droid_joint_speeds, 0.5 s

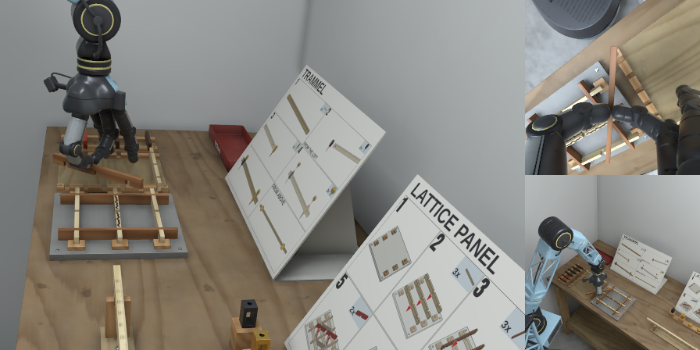R joints 40 21 17 129 -13 31 -49, 496 -208 66, -1 -1 -100, 81 59 -1, 0, tips 0 -15 159, 30 100 174, 0 9 161, -30 96 176. Torso joints 490. Camera 115 -1386 569, 51 78 -38, 86 -50 11

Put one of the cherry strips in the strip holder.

[-0.36, -0.07, -0.15, 0.10, 0.10, -0.06, 0.82, 1.00, 0.000, 0.000, 0.000, 0.000, 0.000, 0.000, 0.000, 0.000, 0.000, 0.000, 0.000, 0.000, 0.000]
